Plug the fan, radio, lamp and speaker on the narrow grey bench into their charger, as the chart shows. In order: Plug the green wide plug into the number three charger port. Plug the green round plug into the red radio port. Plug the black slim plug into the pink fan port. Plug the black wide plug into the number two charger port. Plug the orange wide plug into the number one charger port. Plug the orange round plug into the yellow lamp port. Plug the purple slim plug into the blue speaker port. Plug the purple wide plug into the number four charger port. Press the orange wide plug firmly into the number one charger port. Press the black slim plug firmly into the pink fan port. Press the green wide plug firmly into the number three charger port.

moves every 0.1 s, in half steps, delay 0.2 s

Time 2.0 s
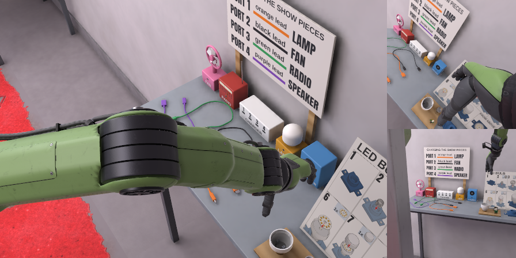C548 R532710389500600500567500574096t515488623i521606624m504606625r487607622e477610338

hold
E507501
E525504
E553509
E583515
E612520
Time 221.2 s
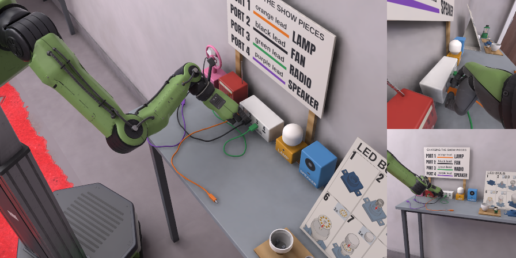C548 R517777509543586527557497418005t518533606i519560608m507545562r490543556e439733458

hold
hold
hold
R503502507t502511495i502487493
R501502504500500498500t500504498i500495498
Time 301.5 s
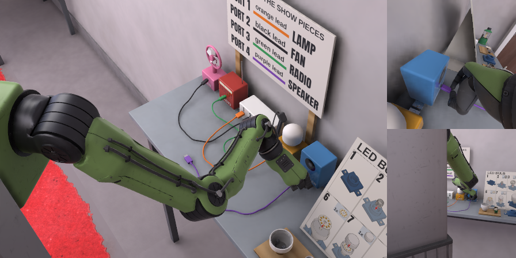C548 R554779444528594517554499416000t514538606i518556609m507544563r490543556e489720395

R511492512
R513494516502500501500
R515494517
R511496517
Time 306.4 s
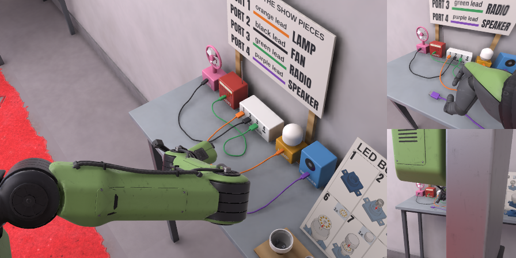C548 R482771461478590539582495558014t517526606i517568608m507544574r490540566e501689375

hold
R501500497
hold
hold
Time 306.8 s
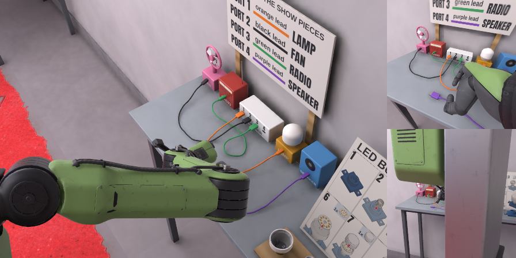C548 R482771462478590539582495558014t517526606i517568608m507544574r490540566e501689375

hold
hold
R489518517504506505500 B500500500
R477538535508512510500
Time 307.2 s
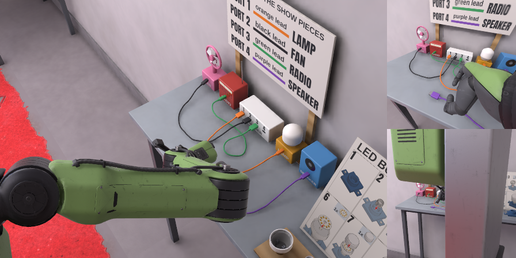C548 R482771462478590538582495558014t517526606i517568608m507544574r490540566e501689375

R471550541504512509500
R475548540500508504500
R484540525499504503500
R494528511499502503500
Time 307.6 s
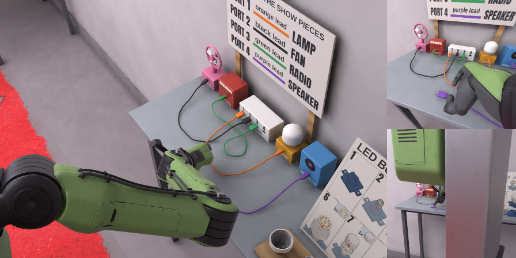C548 R477779468476587543586498552014t517526606i517568608m507544574r490540566e488711371

R499518503
R500510500500500500500
R500504500
hold
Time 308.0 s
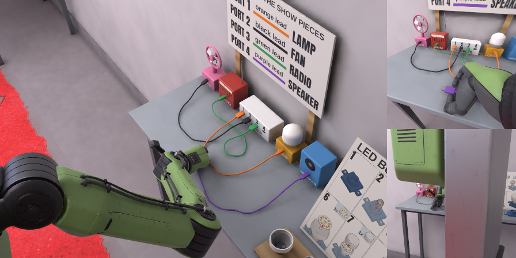C548 R475785471475587542586500551014t517526606i517568608m507544574r490540566e484716372

hold
R500502500500500500500t500504500i500495500
hold
hold
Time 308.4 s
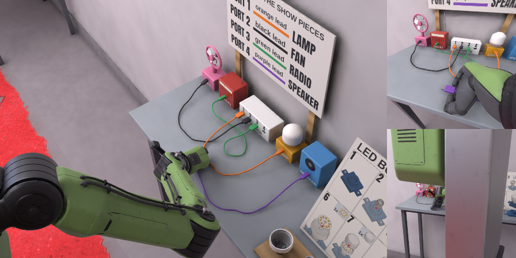C548 R475785471475587542586500551013t517527606i517567607m507544574r490540566e484716372

Rt500503500i501496500
Ri501496501
Ri501496501
Ri499500500
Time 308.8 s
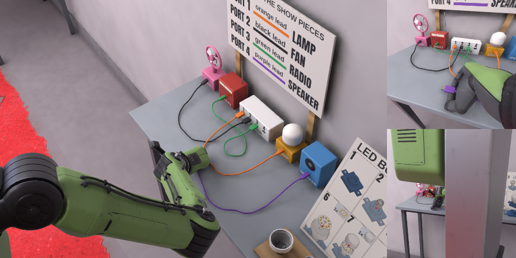C548 R475785471475587542586500551007t518531606i518562608m507544574r490540566e484716372

Rt500502499i500498498m500500499
Rt500505498i500494497m500500497r500500497
Rt501507497i502492496
Rm500500497r500500497
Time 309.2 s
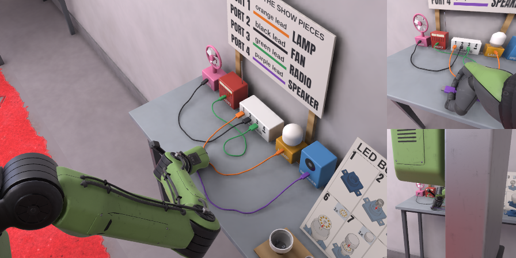C548 R475785471475587542586500551005t518532606i518561607m507544573r490540565e484716372

Rt501508497i502490496m500500497r500500497
Rt500505498i501493498m500500497
Ri500494498m500500497r500500497
R500498500i500493497m500500497r500501497
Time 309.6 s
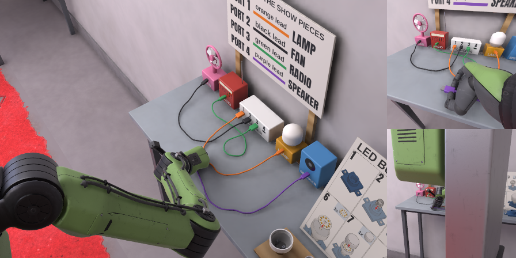C548 R475785471475587542586500551005t519532606i519560608m507544569r490540561e484716372

R500490500t500506497i501492496m500500497
R500480500502500499500i502493497m500500497r500501497
R500470500504500499500t500503498i501495498m500500497r500501498
R500460500503500497500m500501498
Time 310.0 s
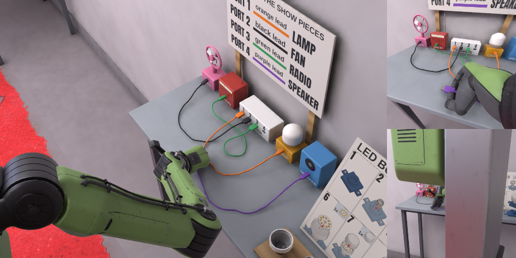C548 R476783471476587542586500551005t518532606i518560608m507544566r490541558e486714372

R497450499505502496500r500502499
R497458499
R500480500
R500496500
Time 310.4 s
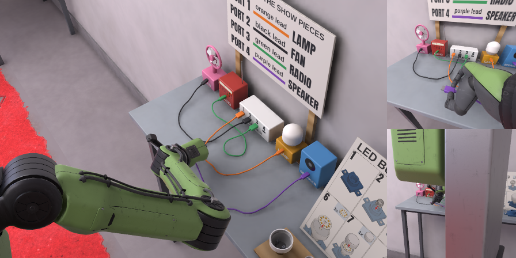C548 R476774471478587545587496550005t518532606i518560608m507545564r490543556e491707373

hold
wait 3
B507500495
B519500487
B532499478
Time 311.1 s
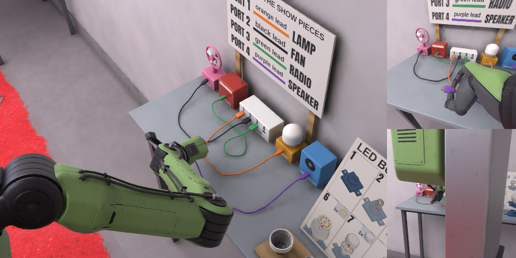C548 R476774471478586545587496550005t518532606i518560608m507545564r490543556e491707373

R499504507 B543499472
R500502504 B552499466
B558498461
B562498456
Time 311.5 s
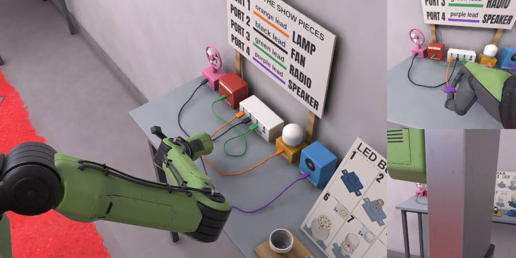C548 R481773478481586547590496543005t518532606i518560608m507545564r490543556e489707381

B564498456
R500502500 B561498458
B555498460
Rt499503499i501495497 B547498466
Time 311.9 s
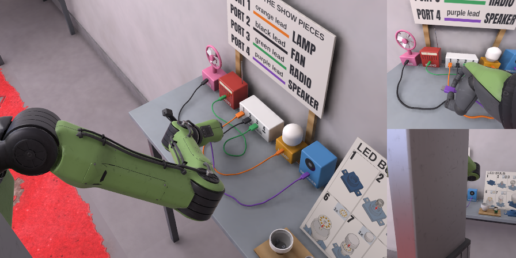C548 R492773491487586549595496531005t518532606i518560608m507545564r490543556e487706393

B537499474
R500496497 B525499484
R497496500 B511500493
hold
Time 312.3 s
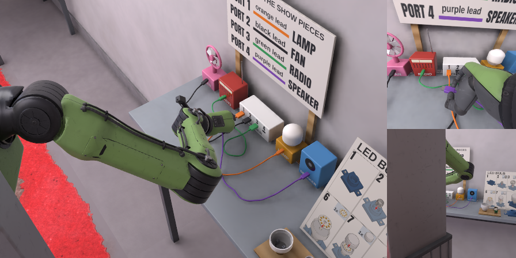C548 R500774498492587549597496522005t518532606i518560608m507545564r490543556e486707400

hold
hold
hold
hold
